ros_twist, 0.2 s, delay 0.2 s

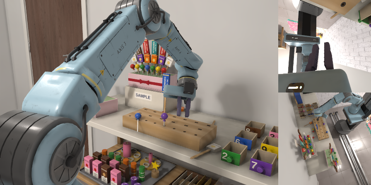R 583 28 133, -56 -28 -78, 57 -81 -12, 15. Base. Camera -94 -319 391, 76 61 -25, 63 -78 1

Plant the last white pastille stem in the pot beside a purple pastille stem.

twist: {linear: {x: 0.074, y: -0.117, z: -0.073}, angular: {x: -0.07, y: -0.57, z: -1.17}}
gripper: {position: 0.015}
cmd_vel: {linear: {x: 0.000, y: 0.000}, angular: {z: 0.00}}
